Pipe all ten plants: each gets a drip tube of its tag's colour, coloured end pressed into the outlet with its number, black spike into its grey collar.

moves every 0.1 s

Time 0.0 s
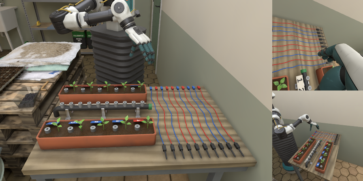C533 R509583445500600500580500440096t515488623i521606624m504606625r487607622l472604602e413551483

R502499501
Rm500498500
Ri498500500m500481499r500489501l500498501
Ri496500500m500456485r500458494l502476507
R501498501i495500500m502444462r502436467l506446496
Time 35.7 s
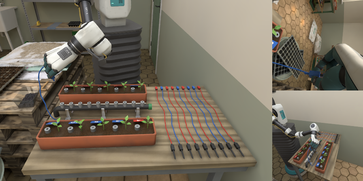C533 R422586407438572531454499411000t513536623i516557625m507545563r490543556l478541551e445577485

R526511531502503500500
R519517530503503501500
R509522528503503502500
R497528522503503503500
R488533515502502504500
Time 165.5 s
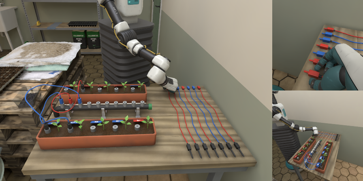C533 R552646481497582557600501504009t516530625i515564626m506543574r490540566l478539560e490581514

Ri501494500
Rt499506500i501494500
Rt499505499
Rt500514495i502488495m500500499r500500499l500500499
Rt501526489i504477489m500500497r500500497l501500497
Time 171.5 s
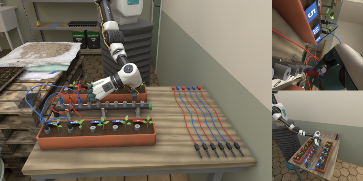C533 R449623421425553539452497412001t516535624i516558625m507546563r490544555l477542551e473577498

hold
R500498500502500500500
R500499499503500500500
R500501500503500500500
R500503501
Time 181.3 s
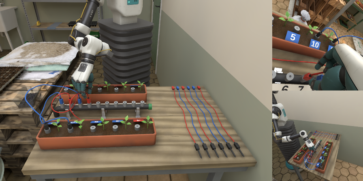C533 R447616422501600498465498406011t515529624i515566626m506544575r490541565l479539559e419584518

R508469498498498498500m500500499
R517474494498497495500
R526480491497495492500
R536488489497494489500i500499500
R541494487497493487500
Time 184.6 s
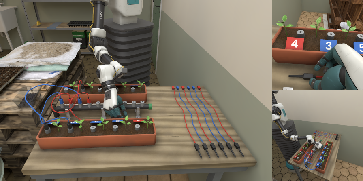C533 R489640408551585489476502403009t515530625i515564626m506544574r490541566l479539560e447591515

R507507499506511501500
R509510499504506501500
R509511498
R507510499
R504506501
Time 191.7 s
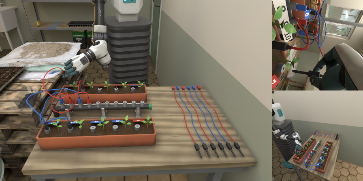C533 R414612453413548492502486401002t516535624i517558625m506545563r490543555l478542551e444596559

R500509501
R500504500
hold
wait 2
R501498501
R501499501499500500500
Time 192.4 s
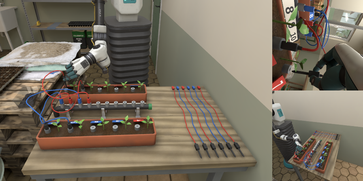C533 R414615453412547491504487401002t516535624i517558625m506545563r490543555l478542551e443596559

R500501501496500502500
R500504501493500503500
R500506501494500503500
R500506501
R500503501
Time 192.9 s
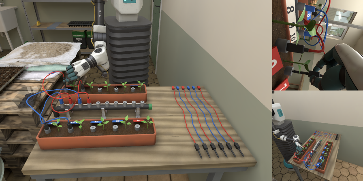C533 R413617453411544487504480402002t516535624i517558625m506545563r490543555l478542551e442597561

hold
hold
R501502501500499499500
R501505502500497499500
R500506502500496499500
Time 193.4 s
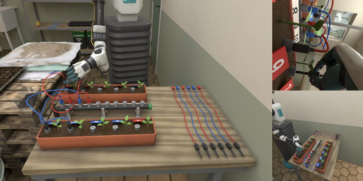C533 R413620453412545485506480402002t516535624i517558625m506545563r490543555l478542551e442597561

R500505502500496499500
R501505501500496498500
R501507502500496498500
R500509502500496498500t502518493i502482493
R500509501500496499500t505521492i503479491
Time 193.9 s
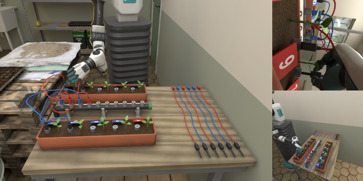C533 R413623453414547479513479403001t512536624i516558625m506545563r490543555l478542551e439597564

R500506501t505524490i504475489
Rt506527489i506473487
Rt506530486i506470484
R501503501501500500500t507531485i507468483
hold
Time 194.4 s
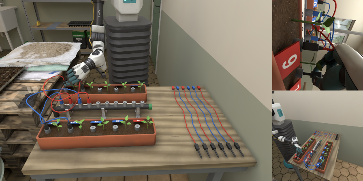C533 R413623453415547477514479403000t511537623i516557625m506545563r490543555l478542551e438597565

Ri506468484r500500501l500499500
R501500502501500499500t506523491i505476489m500500502r500499502l500499502
R500498501502499496500t504507498i501492497m500498507r500498506
R498496501505497489500t503496501i499503500m500499507r500496507l501498507
R497495501507496481500t503494501i499505500m500499509r500498507l501498504
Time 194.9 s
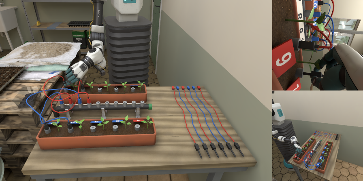C533 R413623453421558478514482403002t513534624i516560626m506544569r490540562l478540555e437597565

R496494501509495476500t503494501i499505500m500500505
R496494500510494475500m500499503r500500502l500500502
R497492499511493474500t501499500i500501500m500500501r500500502
R497491499511493473500t500501500m500500501
R497489498511493473500i500499500l500500501
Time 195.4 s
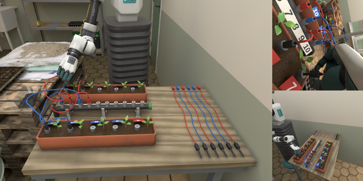C533 R412621453457589485519493402008t515531625i515563625m507544574r490540566l478540558e422593562

R496488499511493472500
R496487499511494472500l501500501
R497488500510495475500
R497491500508496479500l501499501
R499494500505497487500
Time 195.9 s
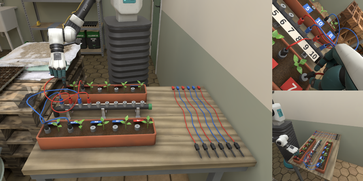C533 R411617453498600499527499404007t515531625i515563625m507543574r490540566l479539559e399579556

R501497500502499495500
hold
hold
hold
hold
R500499500
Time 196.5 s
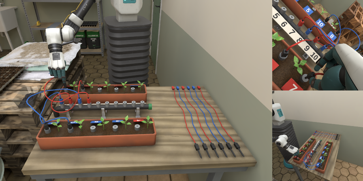C533 R411617453500600500528500404007t515531625i515563625m507543574r490540566l479539560e398577555

R500499500
hold
hold
R501498501500502500500t500506500i501495500
R500498500500505500500
R500498500500505500500i501495500
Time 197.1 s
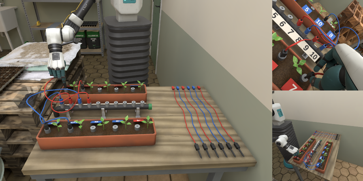C533 R411617453500600500525500403002t515535625i516559626m507544574r490540566l479539560e398578555

R501498500500504500500t500505499i500495499
R501499501t501514495i502486495m500500498r500501498l500501498
R501500501t501507498i501493498m500500499r500500499l500500499
R501501501t502516494i503485494m500500497r500500497l500500498
R501502501t502523489i504478489m500500497r500500497l500500497
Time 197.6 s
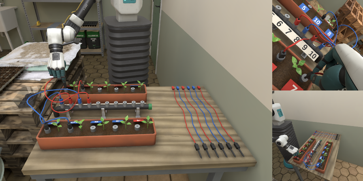C533 R411617452500600500521500402000t516539624i517555625m507544573r490540565l479539558e399578555

R500506501t502522490i504479490m500500497l501501497
R500510502t501520491i503481491m500500497r500500497
R500514502m500500497r500500497l501501498
R500517503m500500497l500500498
R500518503m500500497r500501497l500500498
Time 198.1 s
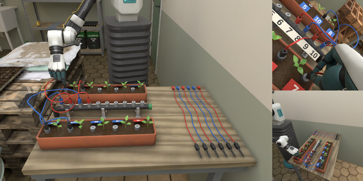C533 R411620452500600499521499402000t516539624i516554624m507544568r490540560l479540554e400580556

R500515503m500500497r500501497l500500498
R500512503m500500497l500501498
R499511503i504481491m500500497r500501498
Rt502522491i504480491m500501498l500501499
Rr500501499l500501499
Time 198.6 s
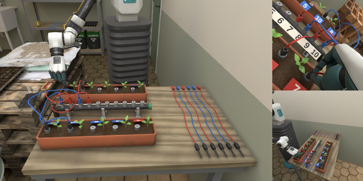C533 R411622452500600498522498402000t516540624i516554624m507545563r490542557l478541551e400580556

Ri504479490m500501499r500501499
hold
Rt502521491i504480491
R500510503t500514494i502487494m500500502r500500501l500499501
R500508503t499501499i500500499m500499504r500499503l500499502
R500505502501500500500t499491501i499509501m500497508r500498508l501498507
R500500501t499490501i499510501m499499508r500499506l501498505
R500492501500500501500t499489501i498511502l500499503
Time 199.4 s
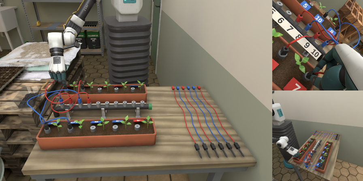C533 R410622453501600498522498402002t515534624i516559624m507543570r490540563l479540556e400580557

R502482500t500495500i499509501m500501504r500500502l500500502
R506472500500499500500t500499500i499502500r500500502
R510468502502497500500i500499500
R518470504504494499500r500500502l500500501
R528476505505491497500i500498500
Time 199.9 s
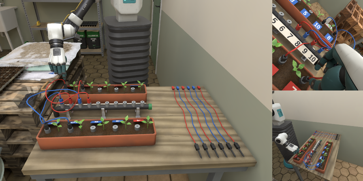C533 R414610453500600501526501403010t515529624i515565626m507544574r490541565l478540558e397577554

R539486507506489495500
R547493509506488493500l501500501
R551497510506488492500
R553498511506488492500
R552499511506488492500
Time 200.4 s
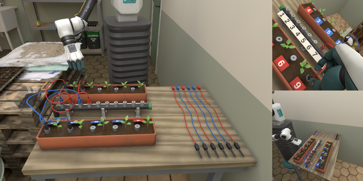C533 R438607458511599512545506411009t515529624i515564625m507544574r490540566l479539560e409582548

R552499511506488492500
R551499510505487492500
R551500510505487492500
R546500509505488492500
R541499509505490493500
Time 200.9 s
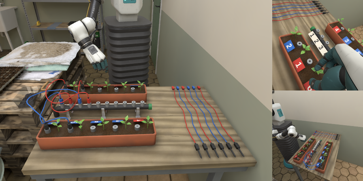C533 R464607464520595525565506424009t515529624i515564625m507544574r490540566l479539560e428587543

R529499507503492495500
R519498504501495497500
R509499502
hold
R501499501500500500500
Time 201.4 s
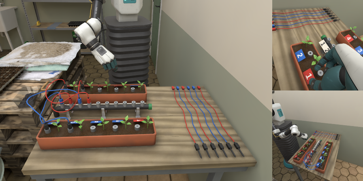C533 R473607466522593530571505430009t515529624i515564625m507544574r490540566l479539560e435588542

hold
R501498501 B501500501
B502499508
R501498501 B506497522
B510495538
B514494552
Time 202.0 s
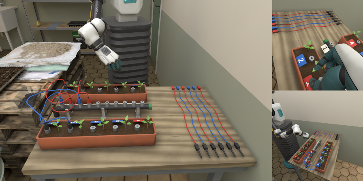C533 R480607463521593531575505434009t515529624i515564625m507544574r490540566l479539560e438588536

B517493563
B519492570
B519492572
B518492571
R501498502500500500500 B517493567
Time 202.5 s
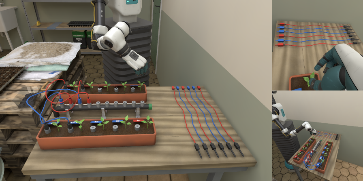C533 R512607454512593535589505455009t515529624i515564625m507544574r490540566l479539560e453588515

B515493557
B512495546
B508496531
B504498515
hold
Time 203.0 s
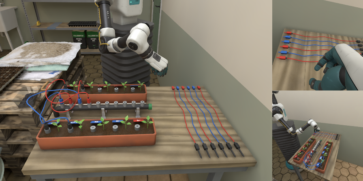C533 R532607452507593537595506468009t515529624i515564625m507544574r490540566l479539560e465588504

hold
R500498502
hold
hold
R504502503501499500500
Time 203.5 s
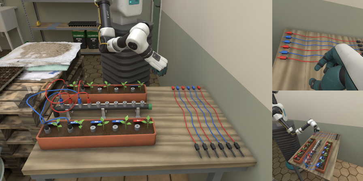C533 R532607453507593537595505468009t515529624i515564625m507544574r490540566l479539560e464588504

R508506506502497499500
R515512511504495499500
R521518516505493499500
R528524520507491498500
R531528523507490497500
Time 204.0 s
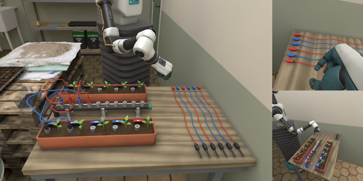C533 R540615459505589545597506478009t515529624i515564625m507544574r490540566l479539560e473588507

R533528524507490497500
R532529525506490497500
R530528524505491497500
R528529524504491497500
R523526520503493498500
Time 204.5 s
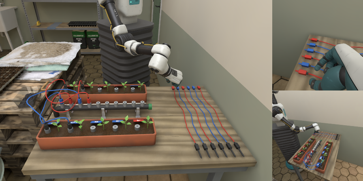C533 R556631471500583555600502496009t515529624i515564625m507544574r490540566l479539560e488585509

R518524516502495498500
R510518511
R505512507499499499500
R502505504
hold
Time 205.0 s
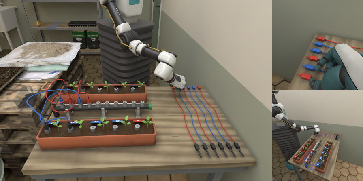C533 R561640476499582557600500501009t515529624i515564625m507544574r490540566l479539560e493582509

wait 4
R499498501
hold
R500498501
hold
hold
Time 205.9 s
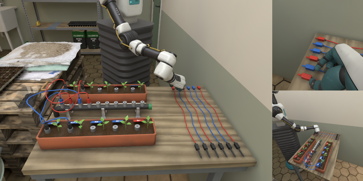C533 R561639476499583556600500501009t515529624i515564625m507544574r490540566l479539560e493582510

R500501504
R500504506500499500500
R500508509501499500500
R500510510501499500500
R500511511
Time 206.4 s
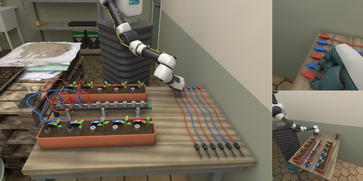C533 R561643479498582557600500503009t515529624i515564625m507544574r490540566l479539560e493582510

R500509509500499500500
R500506507
R500503504
R500502503
hold
hold
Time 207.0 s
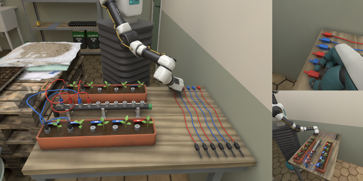C533 R561646481498582557600500503009t515530624i515563625m507544574r490540566l479539560e494583511

Rt500504500i501495500
hold
Rt499505500
R500499502t499505500i500495500
Rt499505500i500495500
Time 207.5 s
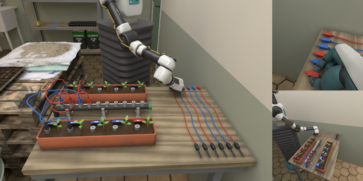C533 R561646482498582557600500503003t516533625i516558626m507544574r490540566l479539560e494583512

Rt499505498i500495498
Rt501518493i503483492m500500498r500500497l500500498
Rt503529487i506473486m500500497
Rt502525489i505477489l500500497
Rt501516494i503485494m500500497r500500497
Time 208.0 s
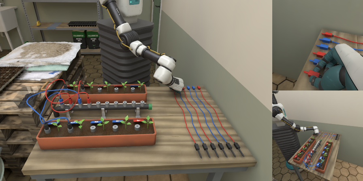C533 R561646482498582557600500503000t516535624i516557625m507544571r491540563l479540557e493583512

Rt500514495i502487495m500500497l501500498
R500497501m500500497r500500497l501501498
R500496501m500500497r499500497l501501498
R500491501
R500484501m500500497r500500497l500500498
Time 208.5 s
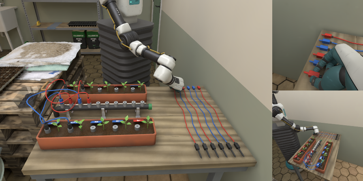C533 R561644482498582557600500503001t516535624i516557625m507544567r490540560l479540554e493583512

R500474501500501502500
R500466501499503504500m500500497r500501498l500500498
R500457500499505505500t502516495i503484494m500500497
R497452498498507507500t502519493i503481492m500501498r499501499l500501499
R494448495497510508500t502522491i504478490r500501499l500501499
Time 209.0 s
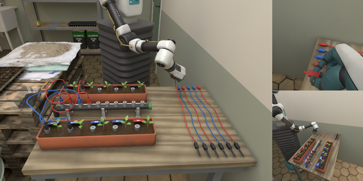C533 R560625480496583555599508494001t516535624i516557625m507545563r490541557l479541552e492586517

R492447493496512507500t503525489i505475488
R490447491495514505500t503528488i505473486r500501499
R488447489494516503500t504530486i506470484r499501499
R488447488493517501500m500500499
R488447488492517498500
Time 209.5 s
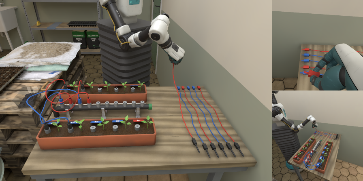C533 R554598474506589546593512466001t516535624i516557625m507545563r490542556l478541551e492587520

R490449488491517496500
R490452485490517496500
R491460480490517499500
R491470474491517503500
R490484467492517510500t504527488i506473486
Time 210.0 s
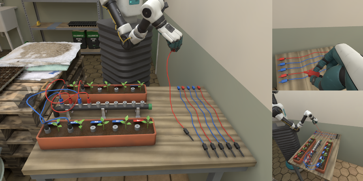C533 R550579462518595526578502438000t516536624i516557625m507545562r490542556l478541551e495585518

R488495462494517515500t503524490i505475488r500501499
R485502458496516520500t504527488i506473486
R481506456497516522500t504530486i506470484r500501500
R477508456498516523500
R473509457498515523500
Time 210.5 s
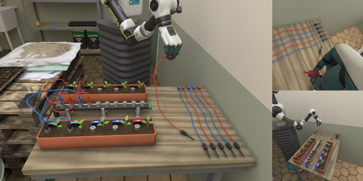C533 R539581439490598520553522418000t516536624i516557625m507545562r490543556l478542551e500576507

R469509460497515522500
R465508464496515521500
R460508470495515521500
R456507476496515521500
R452507482496515522500
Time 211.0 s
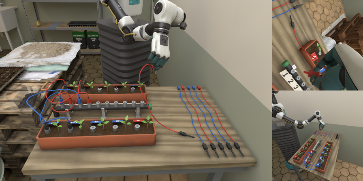C533 R518585423461590521519530406000t516536624i516557625m507545562r490543556l478542551e499569497

R450506487496516523500
R449506493497516523500
R448506496497515522500
R447507498496515523500t504527488i505472486
R448510499496515523500t503522491i504477489
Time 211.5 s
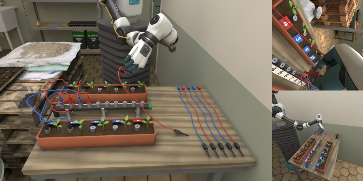C533 R491589419435570530481523405001t516535624i516557625m507545562r490543556l478542551e491571494

R451513501496514521500t503519493i503480491r500500499
R452516501497514519500t503518494i503481492l500501499
R455522502496515516500t502513496i499485494
R459527503496516513500t505512496i495485493
R466534505495515510500t507513496i500486494
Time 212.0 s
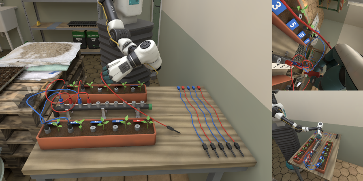C533 R467600420428552545451507413002t516534624i516557625m507545562r490543555l478542550e482574491

R473537505494513506500t506516494i503485494
R481539505494510503500t500516495i502486495
R488536505494508501500t499517494i502484494
R494529504495505500500t500520492i503481492
R497521503t501523491i504477490
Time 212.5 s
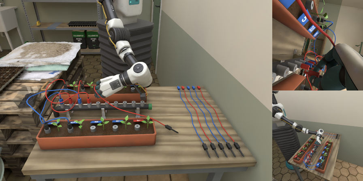C533 R459619421433553551438497421001t516535624i516557625m507545562r490543555l478542550e481572489

R499512502t501516495i503484494
R500506501t501515495i502485494
hold
hold
hold
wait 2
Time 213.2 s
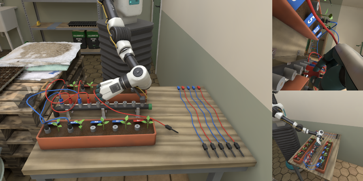C533 R459622421433554551438497421001t514535624i517557625m507545562r490543555l478542550e482570488

R500497503
hold
hold
hold
R501499501496501503500
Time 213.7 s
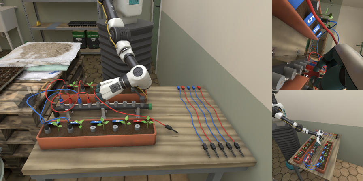C533 R459622421433554551438497421001t514535624i517557625m507545562r490543555l478542550e482571488

R501500501492501506500
R501501502491500507500
R501502502492499506500
R500503502495500504500
R500502501
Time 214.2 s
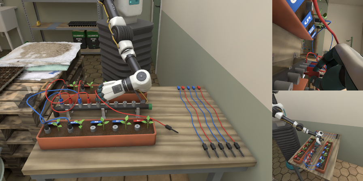C533 R460624421428553545439481423001t514535624i517557625m507545562r490543555l478542550e485569488

R500500501
hold
hold
hold
R499502503500497500500
R498504505500493500500t503516494i502483493
